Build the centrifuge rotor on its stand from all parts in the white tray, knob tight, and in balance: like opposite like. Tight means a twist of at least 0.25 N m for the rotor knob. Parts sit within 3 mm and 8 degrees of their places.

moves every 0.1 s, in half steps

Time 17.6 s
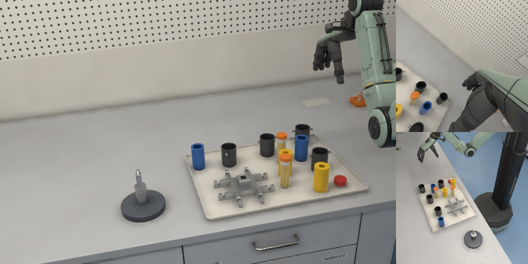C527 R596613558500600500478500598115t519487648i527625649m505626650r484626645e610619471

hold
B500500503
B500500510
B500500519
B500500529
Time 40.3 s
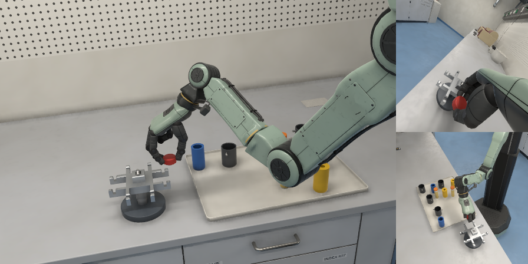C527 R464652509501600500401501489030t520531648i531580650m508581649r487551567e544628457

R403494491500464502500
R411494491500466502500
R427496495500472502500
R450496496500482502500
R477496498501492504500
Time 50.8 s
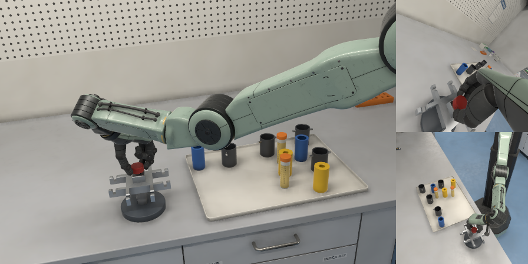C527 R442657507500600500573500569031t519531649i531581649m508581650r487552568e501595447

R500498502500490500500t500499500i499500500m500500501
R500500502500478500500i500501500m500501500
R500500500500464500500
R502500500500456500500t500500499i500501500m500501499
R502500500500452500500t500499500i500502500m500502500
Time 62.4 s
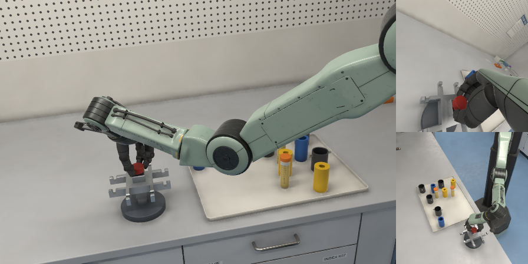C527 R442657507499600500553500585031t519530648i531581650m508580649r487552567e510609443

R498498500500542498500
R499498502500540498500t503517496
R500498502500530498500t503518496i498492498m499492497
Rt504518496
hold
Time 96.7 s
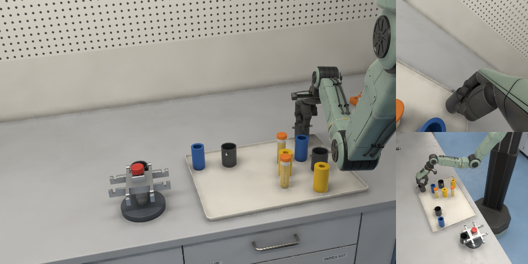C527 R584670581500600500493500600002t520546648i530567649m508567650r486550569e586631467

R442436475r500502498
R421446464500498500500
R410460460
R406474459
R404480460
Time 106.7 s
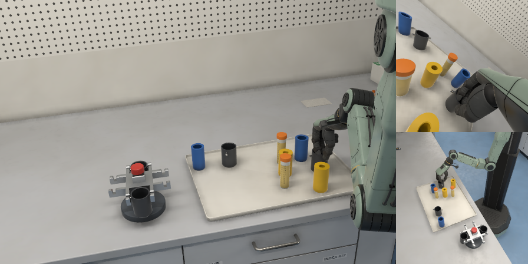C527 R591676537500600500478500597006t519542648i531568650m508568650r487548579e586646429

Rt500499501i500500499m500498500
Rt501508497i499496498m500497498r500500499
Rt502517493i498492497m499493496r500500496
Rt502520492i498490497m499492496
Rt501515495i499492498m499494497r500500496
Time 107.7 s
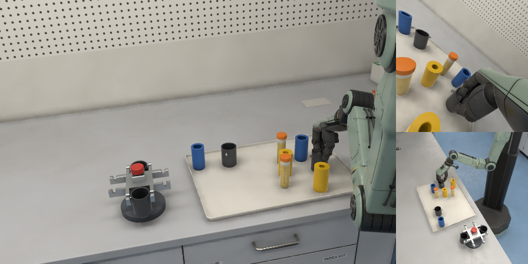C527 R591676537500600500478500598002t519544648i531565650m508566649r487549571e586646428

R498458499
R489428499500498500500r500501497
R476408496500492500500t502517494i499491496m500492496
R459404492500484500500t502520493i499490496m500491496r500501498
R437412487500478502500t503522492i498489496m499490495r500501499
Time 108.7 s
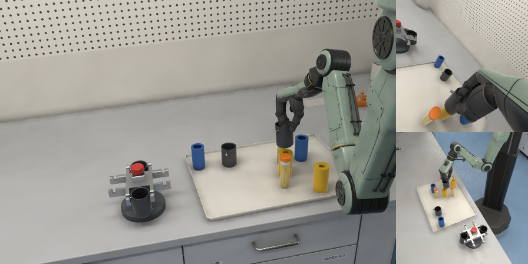C527 R557644530499600503442497581002t519545648i531565650m509566649r486551567e582643441

R393494477501462504500
R391496477501462504500
R389496476501462504500
R391496475501462504500
R391496477501460504500
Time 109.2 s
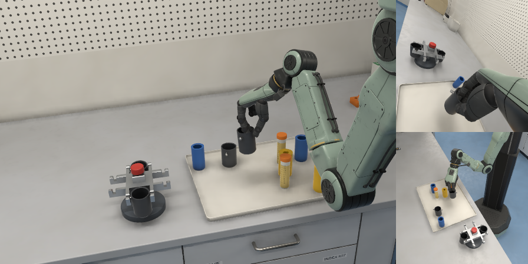C527 R528643523496600503417495556001t519545648i531565650m509566649r486551567e575642444

R391496477501462506500
R391496477501462506500
R391496475501462506500
R391496477501462506500
R391498477501462504500
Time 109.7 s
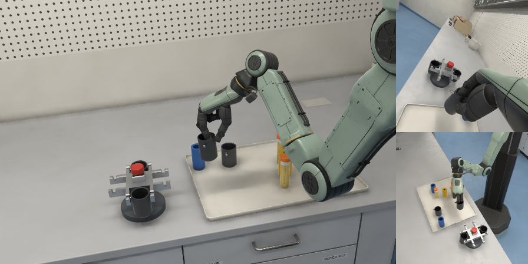C527 R498642517493600502403492523001t519545648i531565650m509566649r486551567e565638450

R391500477499462504500
R391504477499462506500
R391510477501462506500
R405520480501466504500
R430530484499476504500
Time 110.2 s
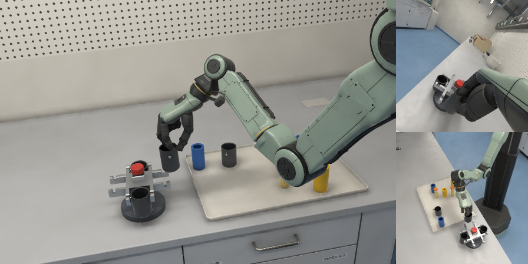C527 R472645512491600499401491492001t519545648i531565650m509566649r486551567e551631457

R458528490499486504500
hold
R498502499
R502500500500500502500
R500500500
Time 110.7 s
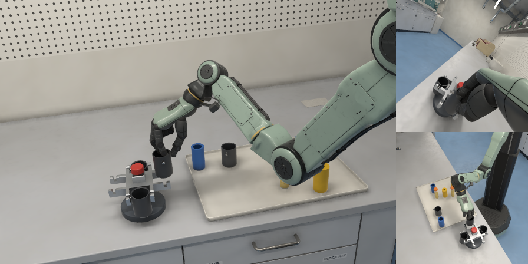C527 R467648510489599498402489485001t519545648i531565650m509566649r486551567e549630457

hold
hold
hold
R500520500500504502500
R500542500498506500500
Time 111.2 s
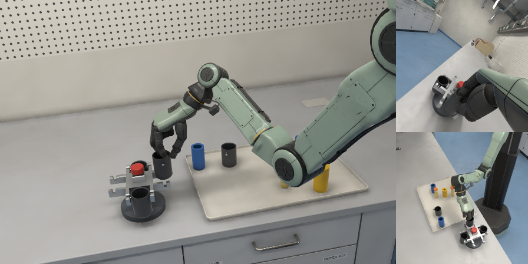C527 R467652511489599498401488487001t519545648i531565650m509566649r486551567e549630457

R500556500498504500500
R499558502t504522492
R500552502
R502540500
R502530500
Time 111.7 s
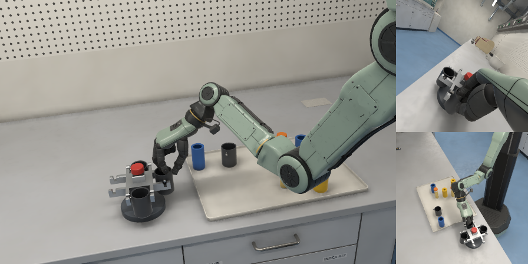C527 R467666511488599498401488488001t520545648i531565650m509566649r486551567e552633454

R501524498
R500512500
R500504500
hold
hold
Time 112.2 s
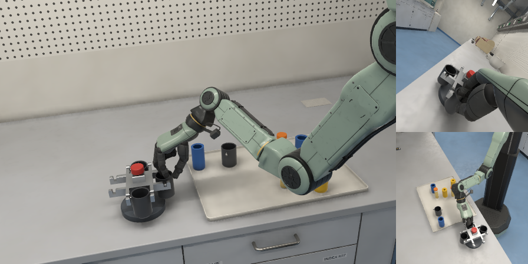C527 R467668511488599498401488488001t520545648i531565650m509566649r486551567e552633453

hold
hold
R500498500t503519492i498491496m498490495
Rt501509497i499496498m499495498
R500496500t500499500i500501500m501500500
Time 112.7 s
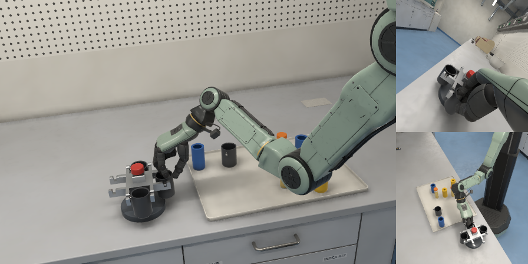C527 R467668511488599498401488488002t520545648i531566650m509567650r486551567e552633453

Rm500501500
R500494500
R500490500t500499500i500501500m500501500
R505472505500502498500t500499500i500502500m500502500
R514458517500504498500t500496500i500504500m500504499
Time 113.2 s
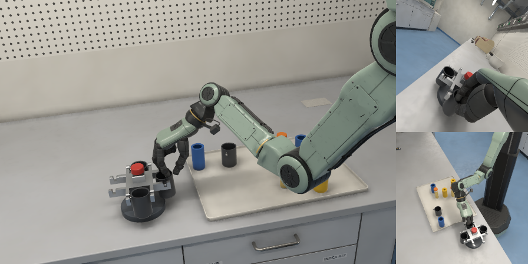C527 R467663512489599498401489489008t520542648i531568650m510570650r486551567e552633453

R536466545501510498500t500497500r500500501
R557484571501516496500t500499500i500504500r500498506
R566496583499520494500m499501500r500499506
R566502583499520494500t500500501r500499506
R566504583501518494500r500499506
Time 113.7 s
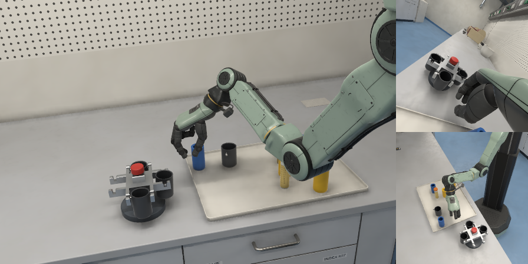C527 R483660532493600499400493505014t520540649i531573650m509573649r487550574e556630461

R566506583502518493500t500499500r500499505
R565508581501520494500r500499504
R565508581501520496500
R566510583501520496500
R563514579501518494500
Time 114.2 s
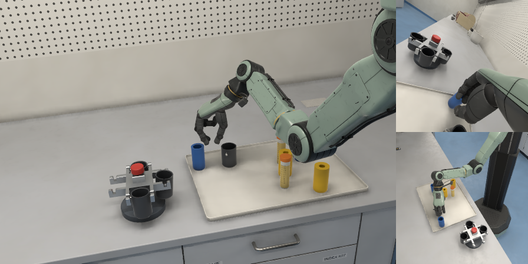C527 R502663554497600500403498523014t520539649i531573650m509573649r487548579e561624472

R551518564501514494500
R535520543501510496500
R518514522
R503504505502502500500
hold
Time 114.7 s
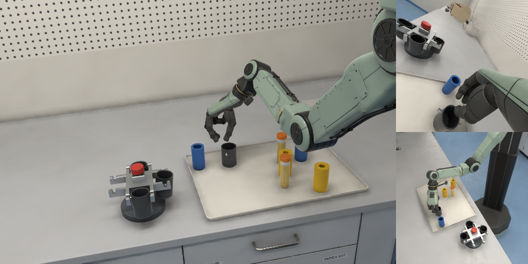C527 R508667563500600499404500530014t520539649i531573650m509573649r487548579e563621477

hold
hold
hold
hold
hold
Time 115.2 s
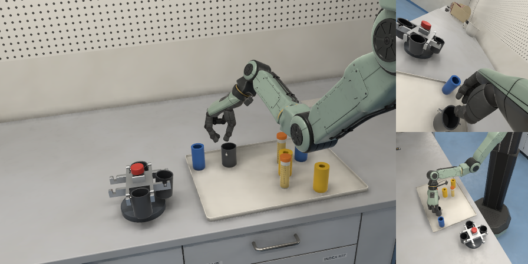C527 R508667562500600500404500530014t520539649i531573650m509573649r487548579e563621477

R500518500
R500538500500502500500t500501500i499498500m500499501
R500544500t500504500i499494500m500496501
R500538500
R500524500t500504500i500494500m500494500
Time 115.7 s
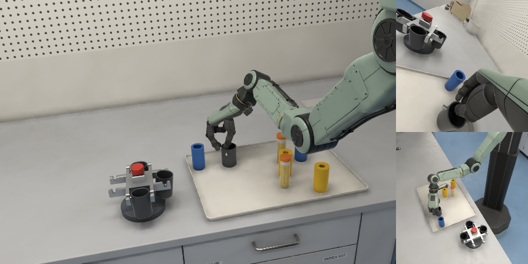C527 R508676563500600499405500530007t520543649i530568650m509569650r487548579e563621476

Rt500504500i500494499m500494499
Rt499504500i500495499m500494499
Rt499504500i500496500m500496500
Rt499500500i500501500m499500500
Rt501509497i499496498m499497498r500500499
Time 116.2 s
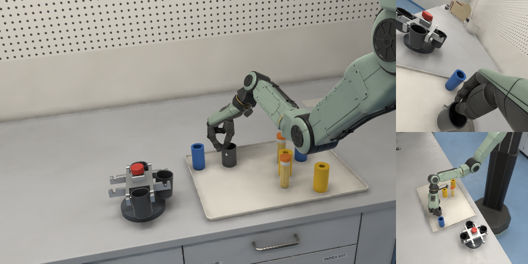C527 R508676563500600500405500530000t519545649i531564650m508564650r487548579e563622476

Rt502517493i498492496m499492495r500500496
Rt503523490i497489495m499489494
Rr500500496
Rt503521492i498489496r500500497
Rr500500497
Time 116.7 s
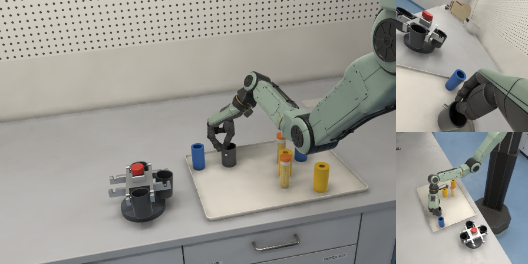C527 R508676563500600500405500530000t519548648i530563649m508563649r487549574e563622476

Rr500501497
R500488498r500501497
R498460499
R488432493500498500500r500501497
R471412482500496500500
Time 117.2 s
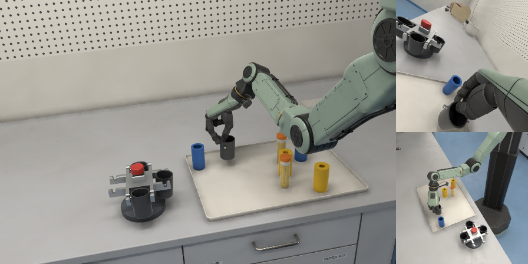C527 R506666561499600500404499530000t520548648i531562650m508563649r487550569e563622476

R455408470500494498500
R439418460500490498500r500502499
R427432454500488498500
R420444450498488499500
R414454445498488499500
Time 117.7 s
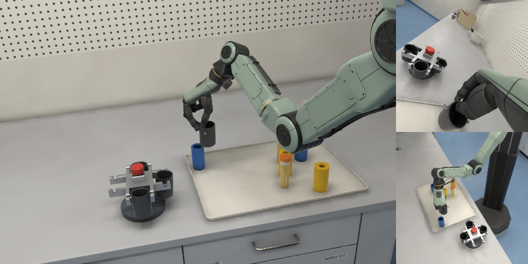C527 R488647549501600500402501520000t520548648i531562650m508563649r487552568e554619475

R411462442500488498500
R411468442500488500500
R409472442498486500500
R409472442498486499500
R409472442500486500500i497489495
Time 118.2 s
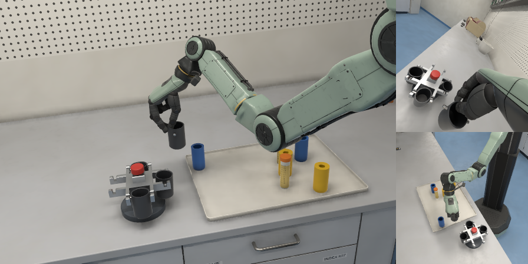C527 R463638533502600500400502508000t520548648i531562650m508563649r487552568e540615472

R411474442500488500500
R411472442500488500500
R409474442500486500500
R409478442500486500500
R409486440500488500500
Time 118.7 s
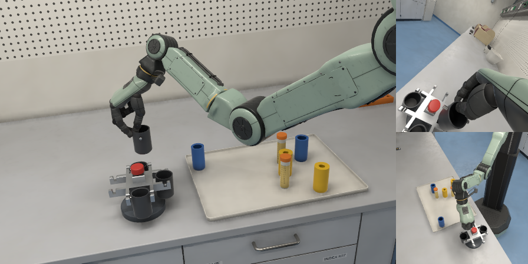C527 R438632517503600500400503495000t520548648i531562649m508563649r487552568e525607469

R409498440500488500500
R414518443500488500500
R424546451500488500500
R443566462500492502500
R470568481500496502500
